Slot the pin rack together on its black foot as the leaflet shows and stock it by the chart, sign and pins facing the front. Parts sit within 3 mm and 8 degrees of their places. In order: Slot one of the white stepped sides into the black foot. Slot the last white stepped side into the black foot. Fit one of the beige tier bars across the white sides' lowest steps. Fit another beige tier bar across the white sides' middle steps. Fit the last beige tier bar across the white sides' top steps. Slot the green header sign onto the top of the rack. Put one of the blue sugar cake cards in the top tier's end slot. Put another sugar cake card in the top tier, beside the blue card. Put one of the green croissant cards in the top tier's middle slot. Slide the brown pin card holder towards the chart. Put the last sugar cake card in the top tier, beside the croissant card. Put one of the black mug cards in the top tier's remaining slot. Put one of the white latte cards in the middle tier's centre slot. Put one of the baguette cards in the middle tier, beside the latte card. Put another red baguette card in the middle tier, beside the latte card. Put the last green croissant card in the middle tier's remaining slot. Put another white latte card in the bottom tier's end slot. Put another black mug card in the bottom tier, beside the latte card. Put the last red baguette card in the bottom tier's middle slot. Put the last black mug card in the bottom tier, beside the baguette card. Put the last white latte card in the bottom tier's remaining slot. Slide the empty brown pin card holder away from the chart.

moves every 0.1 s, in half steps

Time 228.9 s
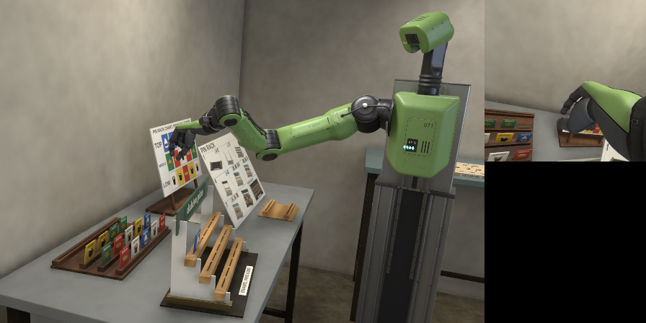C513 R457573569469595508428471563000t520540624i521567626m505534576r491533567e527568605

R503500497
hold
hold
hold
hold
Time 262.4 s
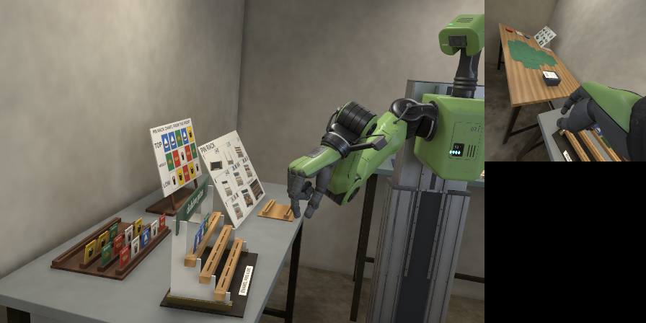C513 R540571456493599489411489456000t520541624i521567625m505534576r491533567e572577528

R577482442505470489500
R570484452504474491500
R555486461503480492500
R531492478502488497500
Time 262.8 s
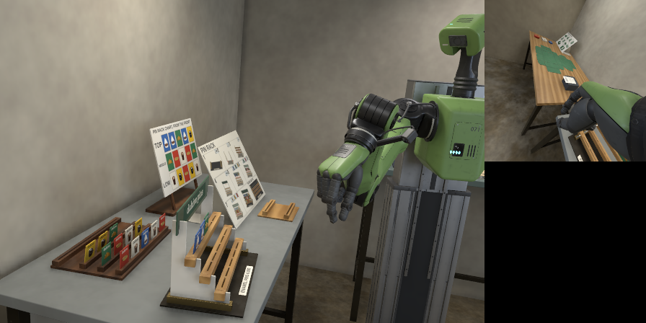C513 R553568447501600492420496441000t520541624i521567625m505534576r491533567e581573517

R511498491
hold
hold
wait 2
R500500500500500500500
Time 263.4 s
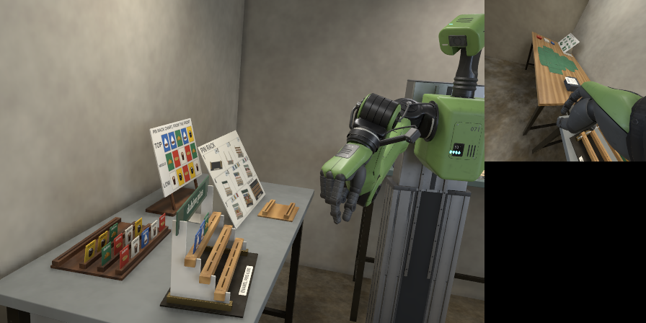C513 R554568446501600492420496440000t520541624i521567625m505534576r491533567e582573517

R500500500
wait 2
Rt495486500i500512500m500503510r499502510
Rt497481501i500517502m501504511
Rt498469501i500517501m500505511r498503510
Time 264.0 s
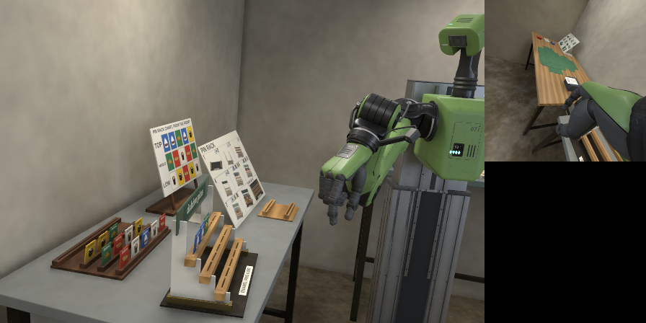C513 R554568446501600492420496440019t516526625i521582627m506537586r490534576e582573517

Rt499469500i500517499m500506511r498504510
Rm499507511r499505510
Ri500507499m499508510r500506510
Rt499497499m500509510r500507510
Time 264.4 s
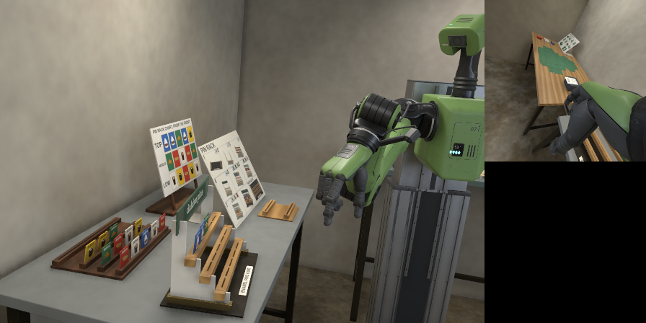C513 R554568446501600492420496440057t516499625i522596625m504546600r489541589e582573517

Ri500501500m500510509r500508509
Rm501510509r500509509
Rm499512508r500510508
Rm500512507r500510508
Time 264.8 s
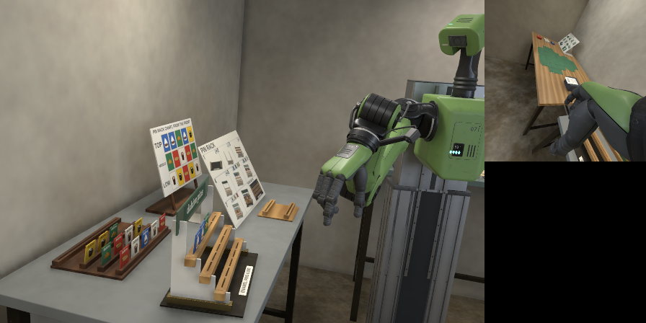C513 R554568446501600492420496440064t515499624i521596626m505560612r489553601e582573517

Rm499513507r500511507
Rm500514506r500512506 B499500499
Rm500514505r500513506 B491500489
Rm500515504r499513505 B476501472
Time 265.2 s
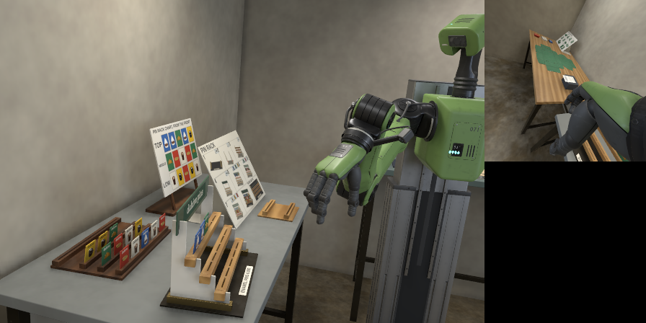C513 R549569452501600493418497443073t515499624i521596626m505578620r489569610e581573520

Rm500513503r499512504 B462501460
R499492513m499510503r499509503 B454501456
R503494506m499507502r500506503 B454501454
Rm500505502r500504503 B462501459
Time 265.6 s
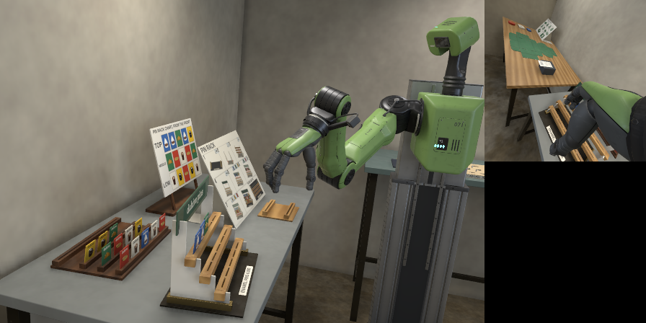C513 R533568493500600492410496456080t515499624i521596626m504591623r488580615e575573552

R501502494m500505502r500504503 B475500474
Rr500504503 B492499492
R502504490m500502501r500505502 B507499494
Rr500505502 B519499481
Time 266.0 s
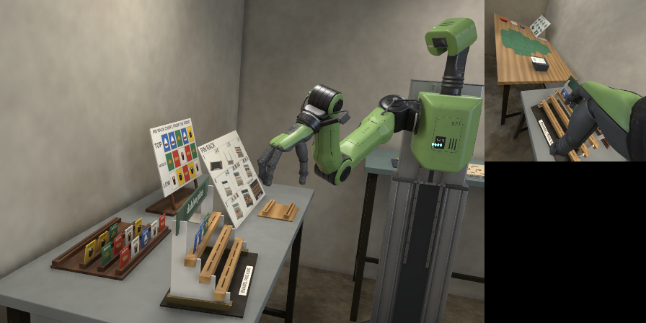C513 R531568499499600492409496459082t515499624i521596626m504596625r488586619e574573562

R497506497r500505502 B529498464
R494502504r500505502 B538497452
Rr500505501 B547496445
R497502497r500505501 B555496440
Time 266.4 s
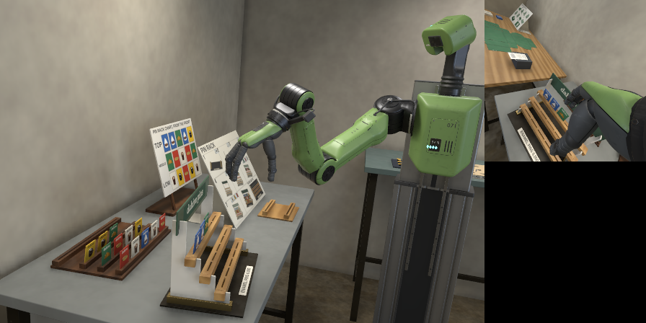C513 R508568505498600492404496472082t515499624i521596626m504596625r488593621e562573561

Rr500504501 B561495436
B564495432
R497500504 B566495431
B567494430
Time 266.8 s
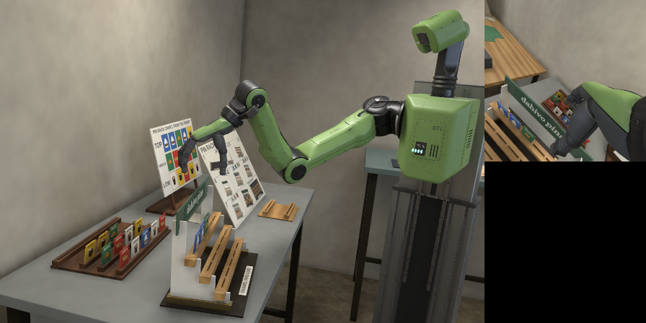C513 R477568517497600493400496493082t515499624i521596626m504596625r488596622e542573560

B565495432
B562495438
B557496443
B550496449
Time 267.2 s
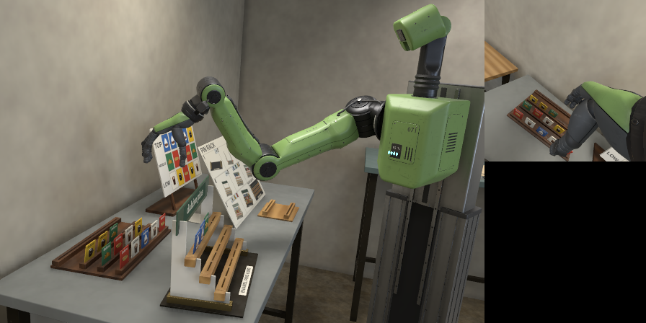C513 R451569534496600494401496513082t515499624i521596626m504596625r488596622e522573564

B541497458
R504498501 B532498468
R504498499 B522498480
B511499490
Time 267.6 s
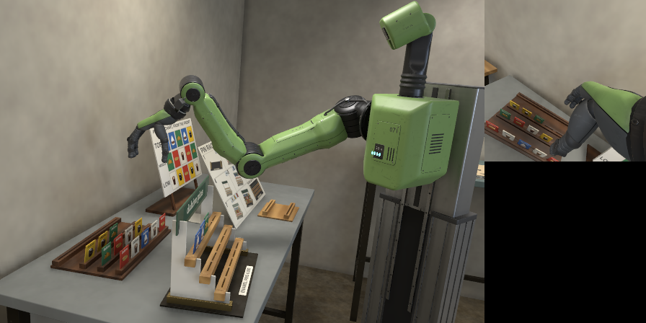C513 R439569543495600494402497522082t515499624i521596626m504596625r488596622e512573568

R504498499
hold
hold
hold
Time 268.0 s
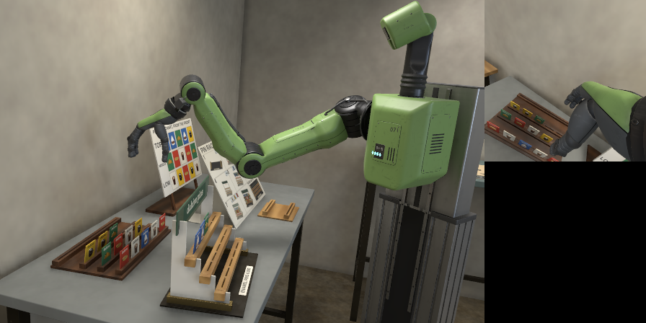C513 R440568543495600494402496521082t515499624i521596626m504596625r488596622e511573567

hold
hold
R502498500
hold
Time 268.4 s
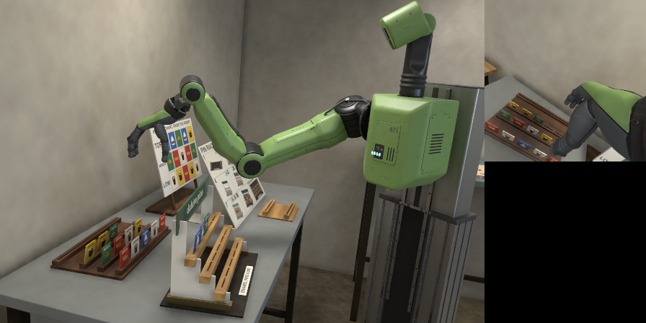C513 R440568543495600494402496522082t515499624i521596626m504596625r488596622e511573568

hold
R498504500
R492522500
R484546502501500498500
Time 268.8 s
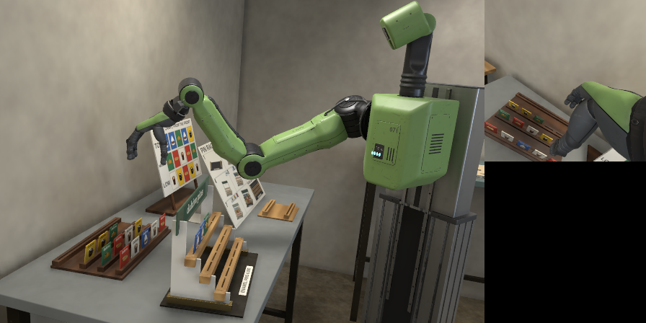C513 R438572543495600494402496522082t515499624i521596626m504596625r488596622e512574568

R476566502
R472576503501500498500
R472582503501500498500
R474582502
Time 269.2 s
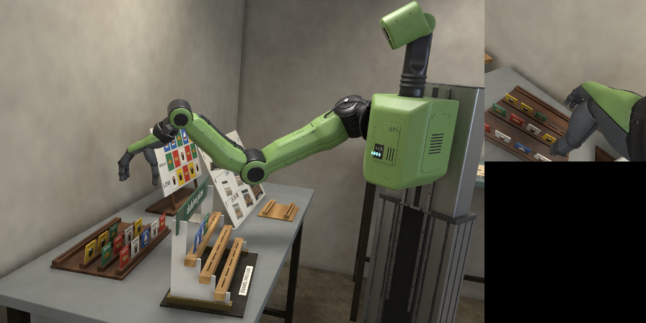C513 R432589544498600496402498522082t515499624i521596626m504596625r488596622e514578569

R474582504
R475580506
R475580506499500502500
R477578506
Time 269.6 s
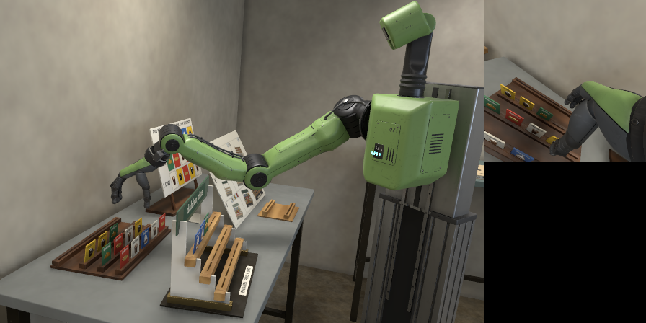C513 R427606545497600496402498522082t515499624i521596626m504596625r488596622e517582570

R481570505499500502500
R486556503499500504500
R493532504
R499510502
